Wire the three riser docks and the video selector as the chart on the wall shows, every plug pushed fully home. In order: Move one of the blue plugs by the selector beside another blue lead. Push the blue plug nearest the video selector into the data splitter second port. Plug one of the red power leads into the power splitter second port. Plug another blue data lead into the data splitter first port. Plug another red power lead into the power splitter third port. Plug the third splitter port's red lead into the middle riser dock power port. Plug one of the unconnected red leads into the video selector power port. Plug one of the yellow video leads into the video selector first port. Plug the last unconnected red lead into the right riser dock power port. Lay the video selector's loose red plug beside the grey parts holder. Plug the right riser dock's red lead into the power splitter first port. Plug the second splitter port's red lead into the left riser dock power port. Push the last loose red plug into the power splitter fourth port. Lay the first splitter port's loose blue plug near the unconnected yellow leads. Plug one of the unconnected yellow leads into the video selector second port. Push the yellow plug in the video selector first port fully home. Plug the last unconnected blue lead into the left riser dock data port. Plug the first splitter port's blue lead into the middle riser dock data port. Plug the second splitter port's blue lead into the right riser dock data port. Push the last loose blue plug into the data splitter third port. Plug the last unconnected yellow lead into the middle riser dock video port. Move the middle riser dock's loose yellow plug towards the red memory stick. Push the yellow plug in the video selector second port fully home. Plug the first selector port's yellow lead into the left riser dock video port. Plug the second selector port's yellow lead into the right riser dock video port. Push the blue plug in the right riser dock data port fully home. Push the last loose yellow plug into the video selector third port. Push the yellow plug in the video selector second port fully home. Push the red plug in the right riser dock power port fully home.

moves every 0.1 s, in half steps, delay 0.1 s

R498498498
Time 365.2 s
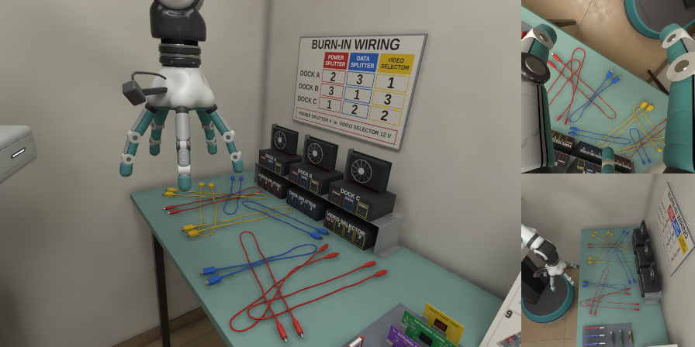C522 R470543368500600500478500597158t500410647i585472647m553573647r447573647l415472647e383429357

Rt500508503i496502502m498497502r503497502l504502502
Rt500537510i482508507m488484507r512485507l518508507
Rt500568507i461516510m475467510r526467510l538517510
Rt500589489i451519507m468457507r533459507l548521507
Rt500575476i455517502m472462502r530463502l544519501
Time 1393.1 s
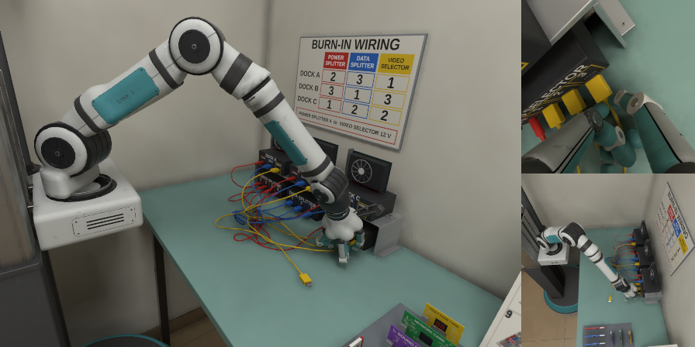C522 R570622428541586530428551454039t500528600i509501647m516522608r484522608l492501647e469498410

hold
R506496504
hold
hold
R502496500
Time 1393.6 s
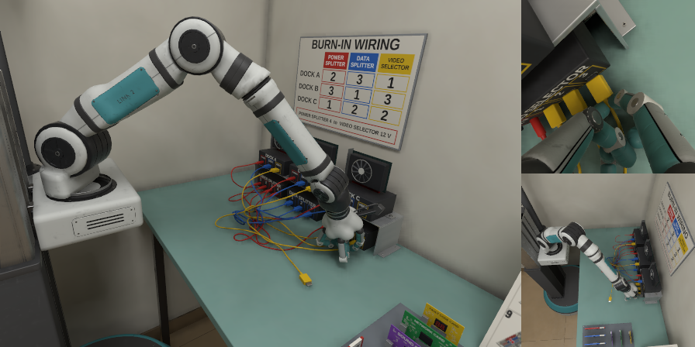C522 R570622428541586530428551454039t500528600i509501647m516522608r484522608l492502646e469498410

R500494498
R496494496
R494496494
R489496491
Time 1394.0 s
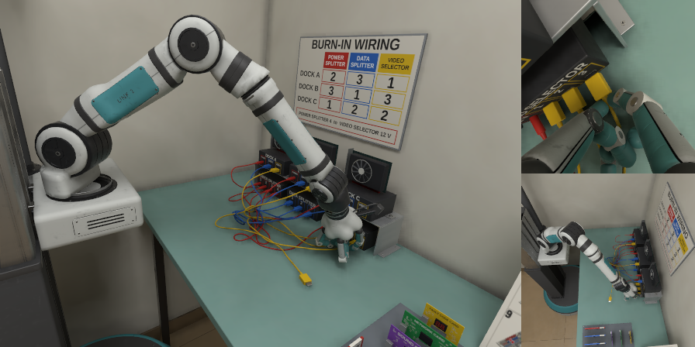C522 R569622427542586530428551454039t500528600i509498647m516522608r484522608l492498647e469497410

R485496489
R487498491
hold
hold
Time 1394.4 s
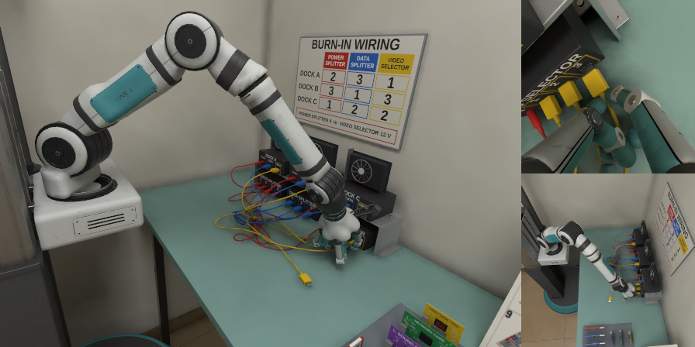C522 R567621426542586530428552454039t500528599i509495648m516522608r484522608l492495648e468496409

R498498500
R498496498
R491486483500498498500
R486474469500496496500
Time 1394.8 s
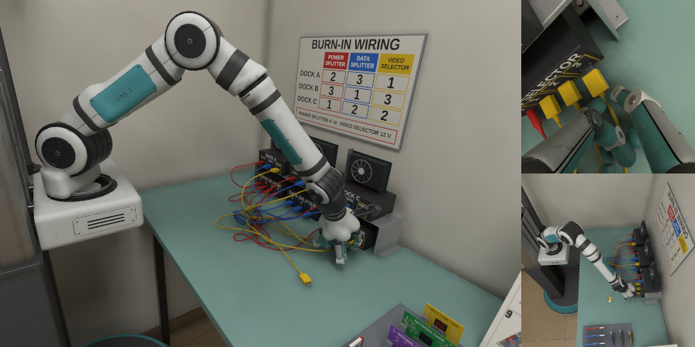C522 R566620424542585530429552453039t500528600i509495648m516522608r484522608l492495648e467495408

R486462473
R489456485498498500500
R489452489
R491452491498498500500
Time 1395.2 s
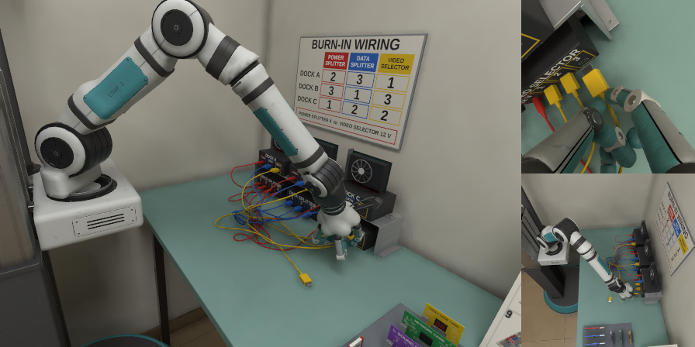C522 R564612420543585530430552451039t500528599i509495648m516522608r484522608l492495648e462490407

R494456502498498500500
R497462514498500502500
R499466518498500504500
R499464518
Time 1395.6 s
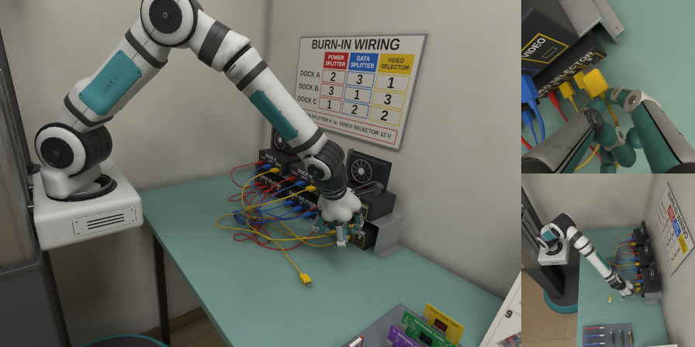C522 R563603422541586529429551450039t500528600i509495648m516522608r484522608l492495648e458486408

R500468522498502502500
R502474524498502502500
R501484514498500502500
hold
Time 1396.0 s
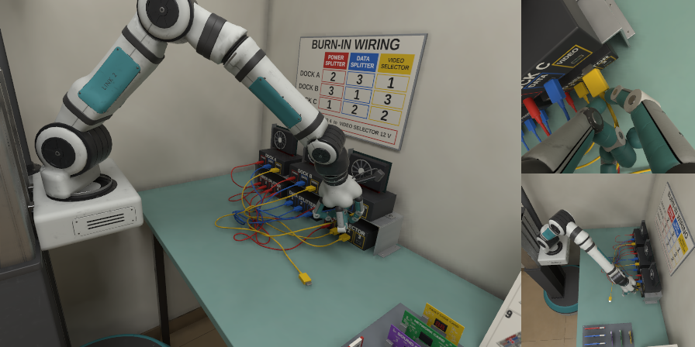C522 R564598426540587528428549450039t500528599i509495648m516522608r484522608l492495648e456484410

hold
hold
hold
hold
R496500500
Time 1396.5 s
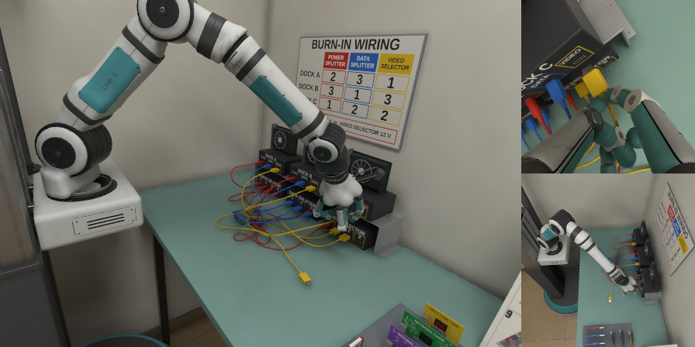C522 R564598426540587528428548450039t500528600i509495648m516522608r484522608l492495648e456484410

hold
hold
hold
R502496504504500504500
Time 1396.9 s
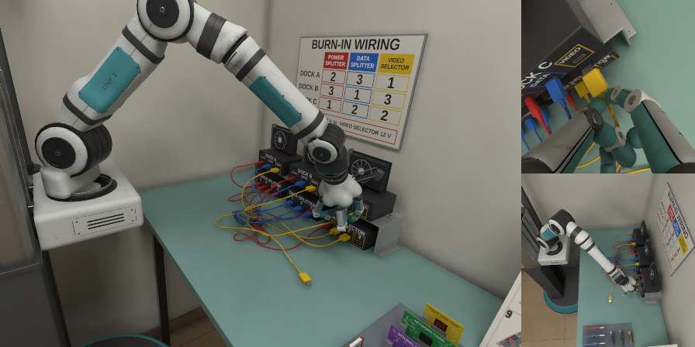C522 R564598426540587528428548450039t500528599i509495648m516522608r484522608l492495648e456484410

R506494506508500505500
R508496505506500504500
R506496506
R502498504
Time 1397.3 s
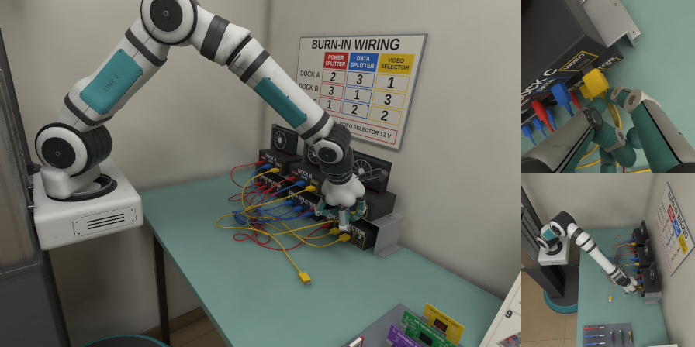C522 R565598427537587531427548452039t500528600i509495648m516522608r484522608l492495648e458486410

hold
hold
R500498502500502498500
R500498502498502498500
R500498502
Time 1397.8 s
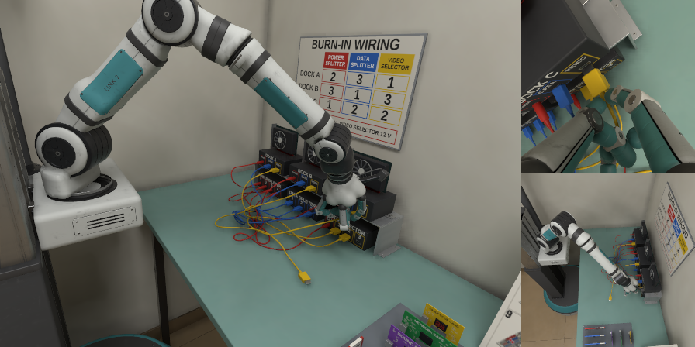C522 R566598428538587531427549453039t500528599i509495648m516522608r484522608l492495648e458486410

R502498502
hold
hold
R500498502
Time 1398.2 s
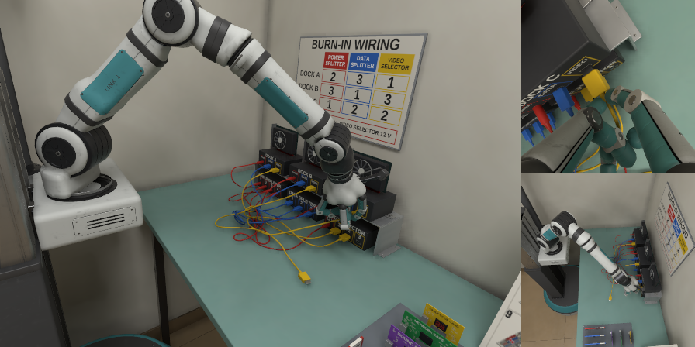C522 R566598428538587530427548452039t500528600i509495648m516522608r484522608l492495648e458486411

hold
R500498502
R502498502
R502498502
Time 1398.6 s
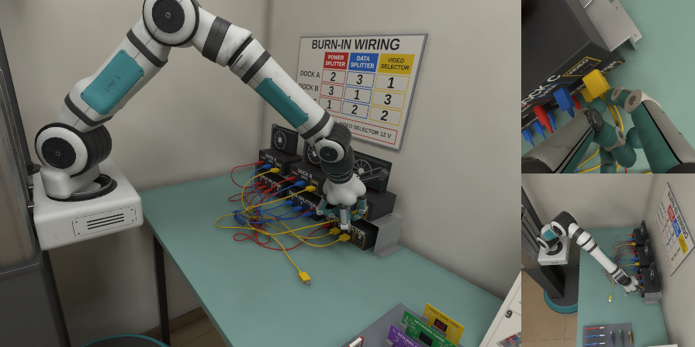C522 R566598428538587530427548452039t500528599i509496648m516522608r484522608l492496647e458486411

R502498502
R502498502
hold
hold
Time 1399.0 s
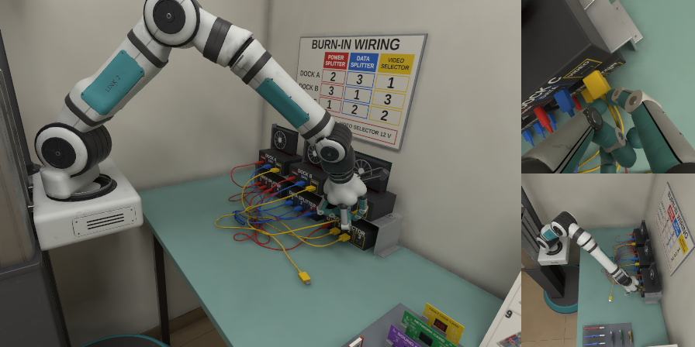C522 R567598429538587530427548452039t500528599i509497648m516522608r484522608l492497647e458487411

hold
R502496502
R504494504
hold
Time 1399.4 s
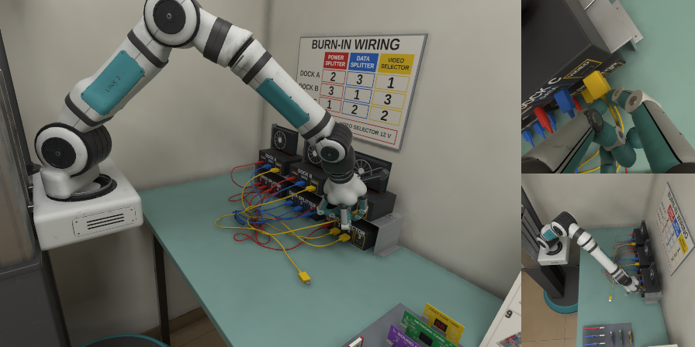C522 R567598429538587530427548452039t500528600i509497648m516522608r484522608l492497647e459487411

R504496504500500498500
R506494504
R506494504
hold
